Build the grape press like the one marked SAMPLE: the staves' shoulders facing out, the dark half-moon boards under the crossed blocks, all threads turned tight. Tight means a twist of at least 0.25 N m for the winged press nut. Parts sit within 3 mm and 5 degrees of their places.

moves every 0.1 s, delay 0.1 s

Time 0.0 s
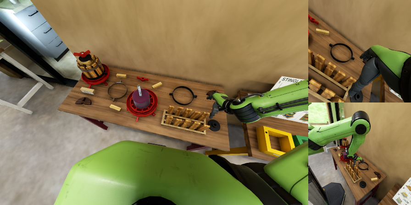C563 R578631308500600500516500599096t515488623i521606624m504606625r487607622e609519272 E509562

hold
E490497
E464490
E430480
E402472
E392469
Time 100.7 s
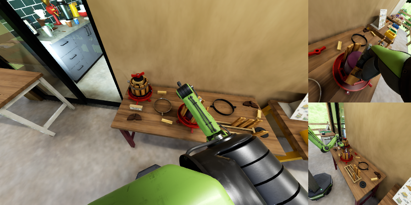C553 R561651356490598517599508514005t515535624i524556626m507556626r490543556e575623282 E477553

R508506502500500498500
R507505502
R505503501
hold
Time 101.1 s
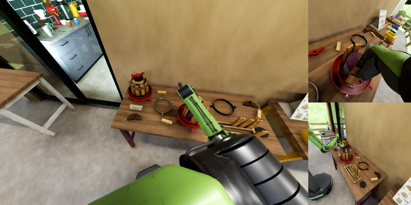C553 R564654357492598516599506514005t515535625i524556626m507556626r490543555e576623281 E477553

hold
hold
R498499499500499500500
R497499499500498500500
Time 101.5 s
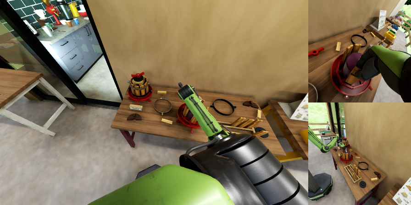C553 R564653357492598517599506514005t515535625i524556626m507556626r490543555e577623281 E477553

R497499500
hold
hold
hold
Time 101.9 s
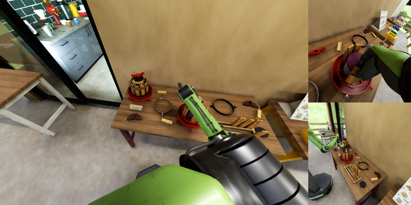C553 R564653357491598516599506516005t515535625i524556626m507556626r490543555e576623281 E477553

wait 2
R500503499e500504500
R500508499e500508500
R500510500e500510500
hold
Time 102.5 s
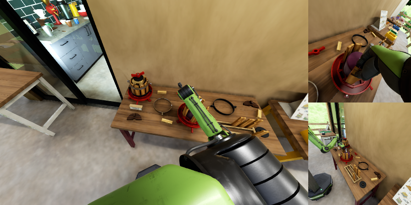C553 R564653357491598516599506516005t515535625i524556626m507556626r490543555e577623281 E477553

R499501500
hold
hold
hold
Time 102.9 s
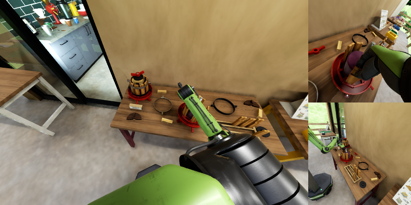C553 R564653357491598516599506516005t515535625i524556626m507556626r490543555e577623281 E477553

R500504500
R500507500500500501500
R500509500
R499507500t501509497i499495498m499495497
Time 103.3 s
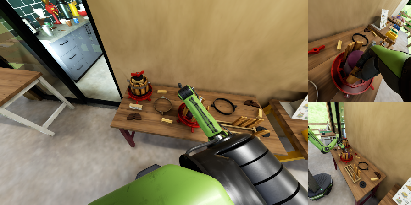C553 R564655357491598516599507516005t515535625i524556626m507556626r490543555e576623280 E477553

R499504500t500503499i500498499m500498499
Rt500499500i500501500m500501500
Rt500498500i500502500m500502500
Rt500497500i500504500m500504500
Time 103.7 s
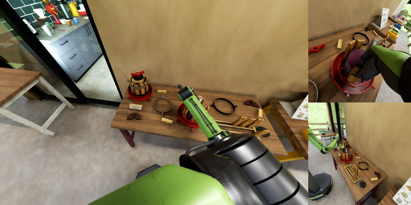C553 R564657357490598516598507516008t515534625i524557626m507557626r490543555e576623280 E477553

Rt500496500i500505500m500505500
R500500500t500492500i500510500m500510500r500498504
Rt500494500i500508500r500497506
Ri500505500r500498508
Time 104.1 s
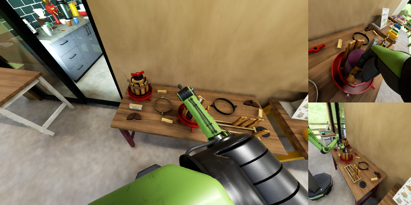C553 R564657357490598516598507516021t515528625i524564625m507564626r490542557e576623280 E477553

hold
Rr500500504
Rr500500503
hold
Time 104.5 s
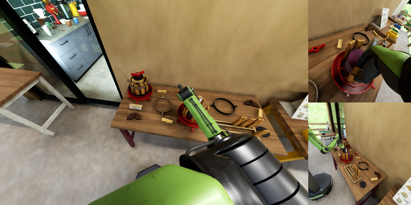C553 R564657357490598516598507516027t515526625i524567625m507568626r490541564e576623280 E477553

Rt500501500m500499500
hold
hold
hold
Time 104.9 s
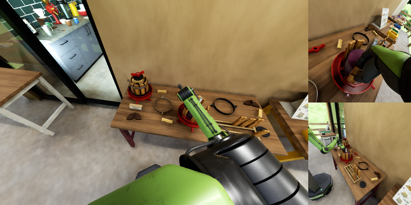C553 R564657357490598516598507516026t515526625i524567625m507567626r490541566e576623280 E477553

R500491494502498498500
R502482487503496497500
R509478479503495494500
R518480475503495491500
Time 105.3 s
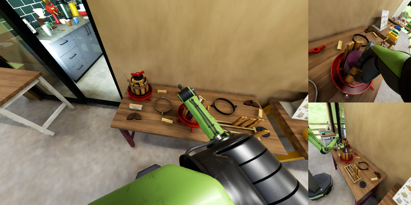C553 R564652353493598519598504519025t515526625i524567625m507567626r490541566e582621276 E477553

R531484479502496488500
R541488489501496485500
R548491503501494484500
R549493515502492484500
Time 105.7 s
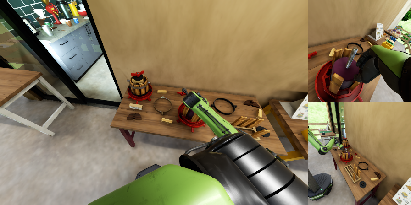C553 R578646347509597522596485526025t515526625i524567625m507567626r490541566e597610272 E477553

R549496525503490486500
R547499530503488488500
R545503531503486491500
R544508529502484493500
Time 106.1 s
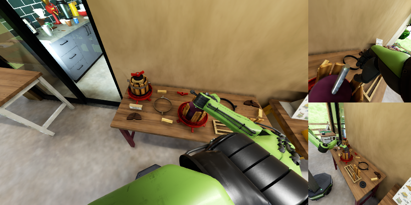C553 R599645357523593527586467539025t515526625i524567625m507567626r490541566e608595273 E477553

R542512525500484494500
R541515519498484496500
R539516514497484497500
R538517509496484498500
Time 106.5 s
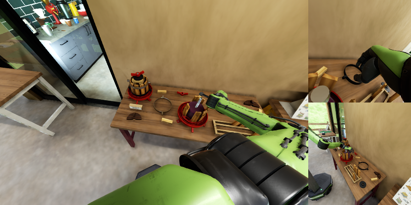C553 R616650367524592532572461557025t515526625i524567625m507567626r490541566e613585274 E477553

R538516504495484499500
R537515499494484499500
R536512495493484500500
R535511491493485501500
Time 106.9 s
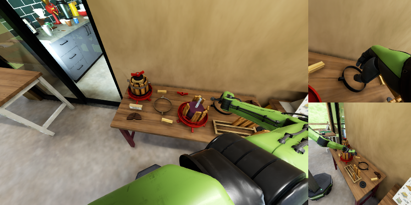C553 R631657368518594529556465575025t515526625i524567625m507567626r490541566e615577274 E477553

R534508488493485501500
R533506484492485502500
R532502480491485502500
R531499476491486502500
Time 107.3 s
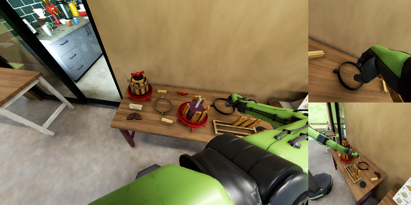C553 R645660362511597522539476589025t515526625i524567625m507567626r490541566e616573275 E477553

R529496472490487503500
R527494468490487504500
R525492466490488504500
R522491466490489503500
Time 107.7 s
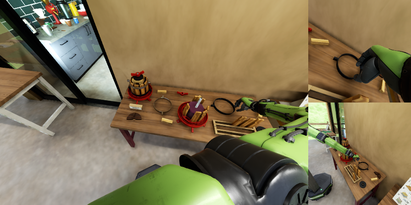C553 R657658350503599510522490597025t515526625i524567625m507567626r490541566e617569275 E477553

R516492471492492502500
R510494478494495502500
R505496487496498502500
R501498495498499501500
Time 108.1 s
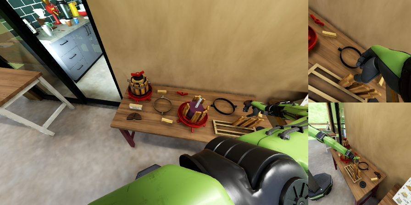C553 R663656339499600500512500599025t515526625i524567625m507567626r490541566e617568275 E477553

hold
hold
R500500500
hold
R500502500
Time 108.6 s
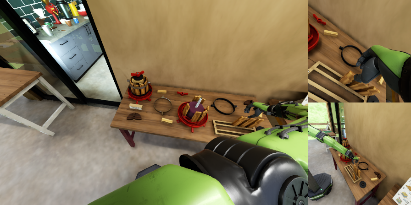C553 R663655338499600499512501599025t515526625i524567625m507567626r490541566e617568275 E477553

R500507500e500507500
R500511500e500512500
R500511500e500511500
hold
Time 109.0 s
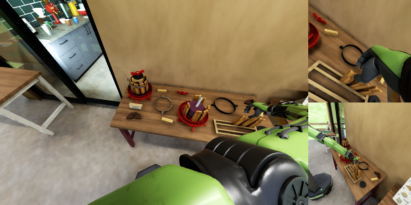C553 R663655338499600499512501599025t515526625i524567625m507567626r490541566e617568275 E477553

hold
hold
R499500500
hold
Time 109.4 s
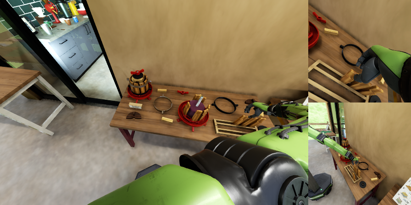C553 R663655338499600499512501599025t515526625i524567625m507567626r490541566e617568275 E477553

R500502500500500499500
R500506500501501498500
R499511500502503496500
R499515500502503495500
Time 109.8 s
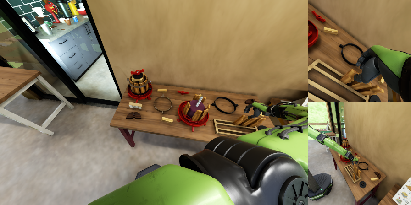C553 R663658338502600500514500599025t515526625i524567625m507567626r490541566e617569274 E477553

R499516499503503494500
R499516499504503495500
R499514500504502496500
R499509499502501497500
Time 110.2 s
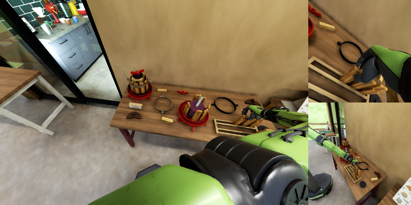C553 R663664338509599505517494598025t515526625i524567625m507567626r490541566e617573271 E477553

hold
hold
Rt500507500i500495500m500494500
hold
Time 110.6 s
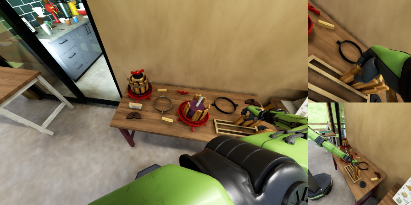C553 R663665338510599505517493598024t515528625i524567626m507566626r490541566e617574270 E477553

Ri500494500m500494500
Rt500506500i500494500m500494500
Rt500506500i500494500m500494500
Rt500506500i500494500m500494500
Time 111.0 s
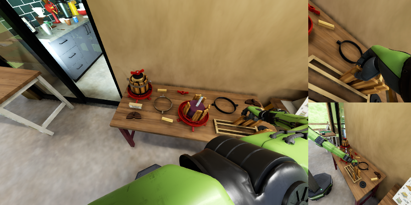C553 R663665338510599505517493598008t515535625i524559626m507558626r490541566e617574270 E477553

Rt500501499i500494499m500499499
Rt500506498i499498499m499497498
Rt501511496i499497498m499496497r500500498
Rt502516495i498496498m499493497r500500497
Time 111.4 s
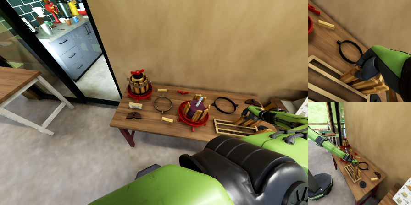C553 R663665338510599505517493598006t515536625i524557626m506557625r490541566e617574270 E477553

hold
Rt501513496i499494498r500500497
Rr500500497
hold
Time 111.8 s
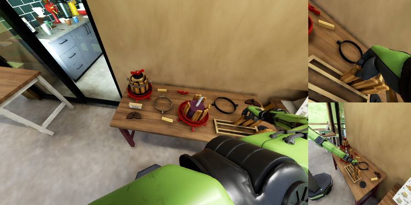C553 R663665338510599505517493598005t515537625i524557625m506557626r490541562e617574270 E477553

Rr500500497
R500499500
R500494500e500495500
R500487500r500501497e500488500
R499482500e500483499
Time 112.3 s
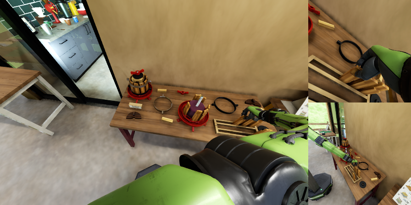C553 R664665338510599505517493598005t515537625i524557625m506557626r490541559e617573270 E477553

R499484500e500484499
R499491500r500501499e500492498
hold
R500500500
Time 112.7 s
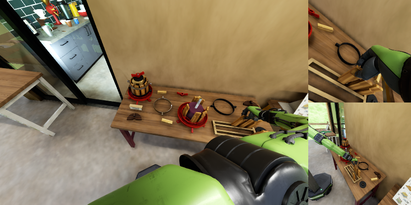C553 R664665338510599505517493598005t515537625i524557625m506557626r490542556e618574270 E477553

hold
hold
R498497509502501497500
R497496517503502494500
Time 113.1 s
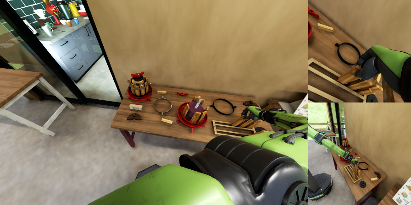C553 R663665338510599505517493598005t515537625i524557625m506557626r490542556e617574271 E477553

R496497522504503491500
R494500520503504488500
R491501519503505487500
R489501516503506486500
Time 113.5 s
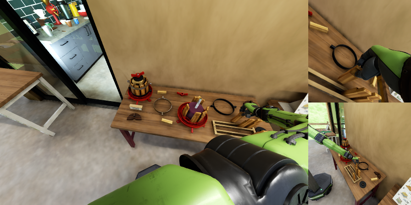C553 R662664347524597508521486597005t515537625i524557625m506557626r490542556e617574272 E477553

R486500513502507486500
R483500511501508487500
R479498508501508488500
R476497505500508489500
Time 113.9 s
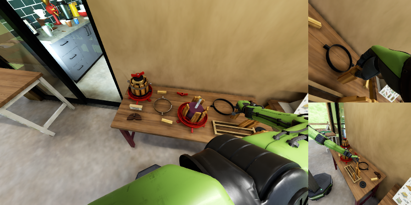C553 R657664352543590508527479594005t515537625i524557625m506557626r490542556e616577272 E477553

R472495501499509490500
R469494498499509491500
R465493494498509493500
R462493490498509494500
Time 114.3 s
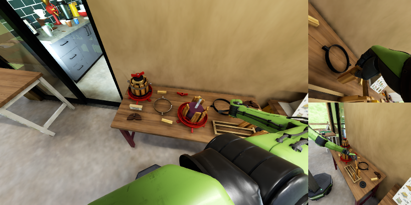C553 R645662352555583501535476590005t515537625i524557625m506557626r490542556e615582271 E477553

R458494485497510496500
R455495480496510498500
R453496477495510499500
R453495475495509501500
